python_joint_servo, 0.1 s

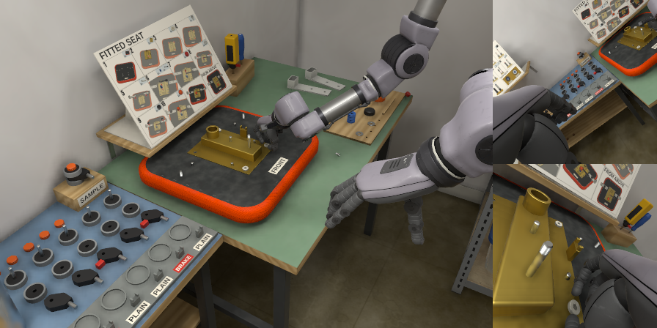R joints 11 -1 51 -45 -61 99, 460 -364 54, 1 -2 -100, 24 -97 3, 13, tips 16 27 108, 23 66 109, 5 44 74, -11 40 66, -27 38 59. L joints 10 36 124 52 -89 -18, 475 325 399, 6 6 -100, -74 67 0, 96, tips 15 12 123, 26 -105 124, 5 -106 125, -16 -106 122, -40 -102 103. Torso joints 653. Base. Camera 755 751 893, -16 -77 -62, -97 22 -3
right.servo_j([0.200, -0.012, 0.895, -0.781, -1.059, 1.722])
right.gripper.move(0.013)
right.move_thumb(0.016, 0.027, 0.108)
right.move_index(0.023, 0.066, 0.109)
right.move_middle(0.005, 0.044, 0.074)
right.move_ring(-0.011, 0.040, 0.066)
right.move_little(-0.027, 0.038, 0.059)
left.servo_j([0.173, 0.621, 2.160, 0.912, -1.560, -0.310])
left.gripper.move(0.096)
left.move_thumb(0.015, 0.012, 0.123)
left.move_index(0.026, -0.105, 0.124)
left.move_middle(0.005, -0.106, 0.125)
left.move_ring(-0.016, -0.106, 0.122)
left.move_little(-0.040, -0.102, 0.103)
torso.move(0.653)
base.move(0.000, 0.000, 0.000)

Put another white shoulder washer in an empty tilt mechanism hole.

right.servo_j([0.237, -0.011, 0.843, -0.786, -1.048, 1.733])
right.move_thumb(0.016, 0.026, 0.108)
right.move_index(0.022, 0.066, 0.109)
